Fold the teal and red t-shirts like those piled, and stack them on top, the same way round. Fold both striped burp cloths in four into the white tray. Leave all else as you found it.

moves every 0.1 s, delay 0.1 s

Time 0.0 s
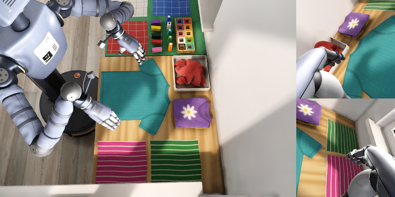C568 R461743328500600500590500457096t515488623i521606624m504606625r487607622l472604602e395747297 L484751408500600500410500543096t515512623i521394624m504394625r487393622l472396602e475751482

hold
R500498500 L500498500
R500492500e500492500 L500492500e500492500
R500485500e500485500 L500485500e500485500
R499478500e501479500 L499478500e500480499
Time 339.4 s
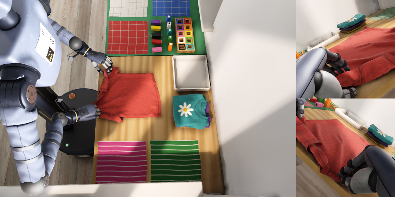C568 R437798354523594527589469532000t513547622i523551626m502546625r487547622l472549610e403726260 L444797411533587462412543521035t515478625i521429626m504428626r487429622l472427609e345732471

L491500497502498496500
L490500498501499497500
L490500499
L490500499
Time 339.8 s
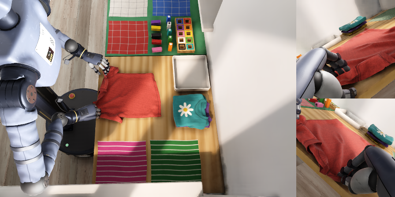C568 R437798354523594527589469532000t513547622i523551626m502546625r487547622l472549610e403726260 L440797410539586466414547520035t515478625i521429625m504429626r487429622l472426609e339730465

L490500500
L489500500
L487499500
L486499500
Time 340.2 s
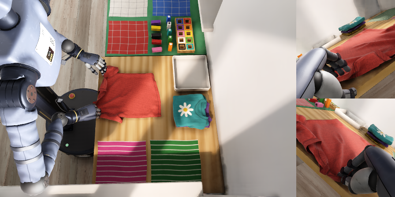C568 R437798354523594527589469532000t513547622i523551626m502546625r487547622l472549610e403726260 L436797410539586466414547520035t515478625i521429625m504429626r487429622l472426609e336727464

L486500499
L487500499
L491500500
L497500500
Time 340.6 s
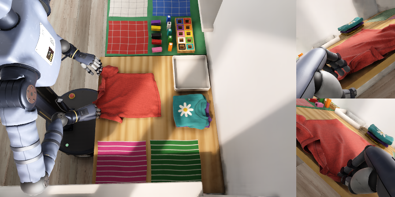C568 R437798354523594527589469532000t513547622i523551626m502546625r487547622l472549610e403726260 L430797410539586466414547520035t515478625i521429625m504429626r487429622l472426609e332724463

hold
hold
hold
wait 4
Rt506523488i496482491m502494496r500502500l500502500 L502490498502500505500t500506500i500494500m500494500r500493500l500493500
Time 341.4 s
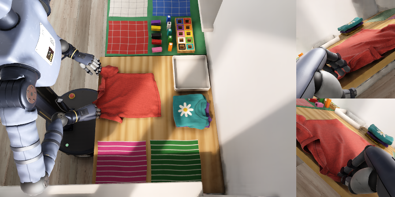C568 R437798354523594527589469532000t513547622i523551626m502546625r487547622l472549610e403726260 L429797410539586466414547520035t515478625i521429625m504429626r487429622l472426609e332723462

R500500499t504506496i498498499m501507501r499511501l499507501 L505481495504500511500t500514500i500485500m500485500r500487500l500485500
Rt502483502i499516501m501517501r499520501l498519501 L507478492504500514500t500516500i500483500m500484500r500486500l501486500
R499500499t502473503i499520501m500521501r500519500l499521500 L508480490504501514500r500488500
R499500499t503470503i498520498m501519500r501512499l501517499 L508485489504501513500l501498499
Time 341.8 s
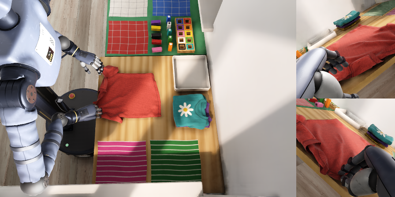C568 R437798354523594527589469532003t514540623i522560627m503558626r486562623l471562611e403726260 L431790408525592470408532522064t515492625i521413626m504413626r487415622l472411609e332723463

R498499499t501485500i499511498m501512499r501509499 L509490487504501513500m500498500l500498499e515521493
R497499499t500496500i499503499m501506500l501505499 L512494482505500514500e522530483
R496500498500499501500m500502500 L515497476505500515500e528537471
R494500497t499501500 L518499471505501516500e537541465
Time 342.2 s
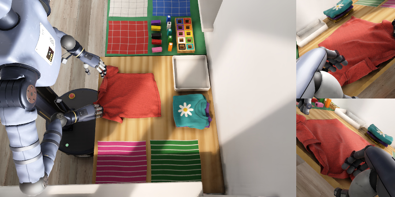C568 R436797353523594527589469533039t515519624i521574625m504573625r487573622l472575609e402725259 L435786401505597476404511524070t515495625i521411626m504411626r487410622l473409608e338732460

R492500497500499501500 L519499468505502516500e548541470
R490500497500498501500t500501500 L516499473505501513500e549533480
R489500497499497501500 L512500481504501510500e541523489
R488499498 L507504490502500506500e527513498
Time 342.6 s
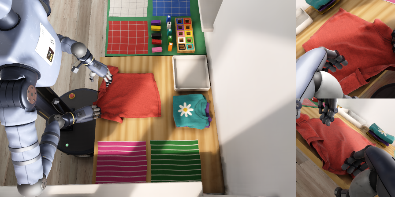C568 R432798352521594527589470535038t515520624i521573625m504573625r487574622l472576609e402724258 L442786389485597483404489525070t515495625i521411626m504410626r487410622l473409608e357748448

R489499498500498501500 L503509496500500504500e516506506
R492500497500497501500 L500515499500500502500e512503512
R495500497499497501500 L501517500500500501500e508502510
R497499498499498501500 L501516500500500501500e503501504
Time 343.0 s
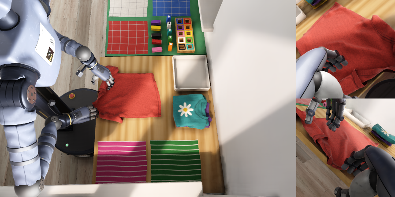C568 R428797351518594527588472539037t515520625i521573625m504573625r487574622l472576609e401722257 L443790387479597484405484526070t515495625i521411626m504410626r487410622l473409608e366752449

R498498498500498502500 L500512500e501499501
R498497498500498502500 L496506500
R498496498500498501500 L492502501
R498495499500498501500 L486500502
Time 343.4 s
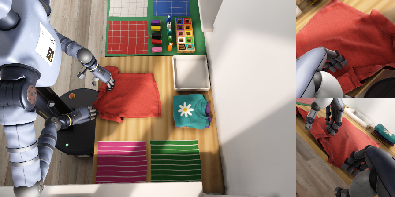C568 R427796350515595527587474541037t515520625i521573625m504573625r487574622l472576609e401720255 L442795387478596484405483525070t515495625i521411626m504410626r487410622l473409608e366752451

R499495499499498502500 L482500502
R499494499499498502500 L480500502
R499492499500498502500 L480500503
R499491498500498503500 L480500503
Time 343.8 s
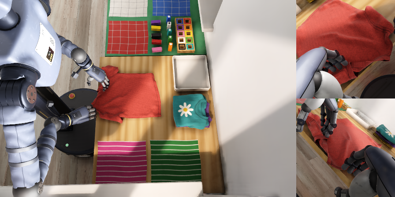C568 R426794349512596527587477544037t515520625i521573625m504573625r487574622l472576609e402717254 L434795388479596484405483525070t515495625i521411626m504410626r487410622l473409608e360749453

R500491499500498503500 L481499502
R500491499500498502500 L482499501
R500490499500498502500 L482499502
R500490499500497503500 L482499502
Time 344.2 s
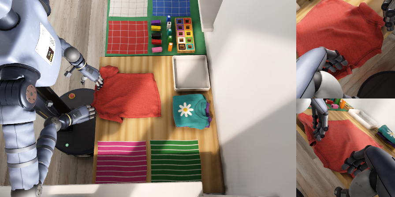C568 R426790349508596527586480547037t515520625i521573625m504573625r487574622l472576609e403714252 L426794389479596484405483525070t515495625i521411626m504410626r487410622l473409608e353744455

R500491499 L483498502
R501494500500499501500 L489499501
hold
hold
